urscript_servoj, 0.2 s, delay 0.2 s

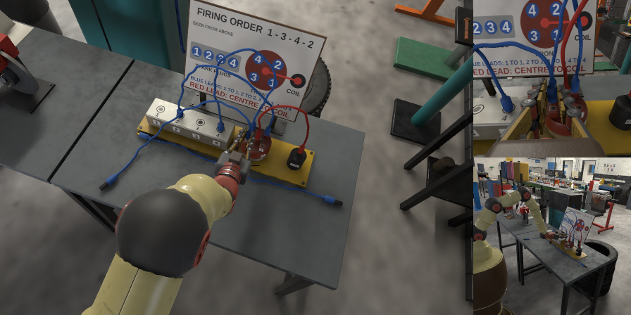R joints -2 37 26 96 -2 -52 1, 841 38 152, 95 6 -30, 7 -100 0, 16. Torso joints 253. Base. Camera 323 -82 993, 46 13 -88, 39 -92 7
servoj([-0.0368, 0.6403, 0.4575, 1.6698, -0.0342, -0.9016, 0.0091])
rq_move(224)
set_torso([0.253])
set_base([0.000, 0.000, 0.0000])

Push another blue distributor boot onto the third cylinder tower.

servoj([-0.0336, 0.6699, 0.4677, 1.6503, -0.0396, -0.9288, 0.0170])
rq_move(255)
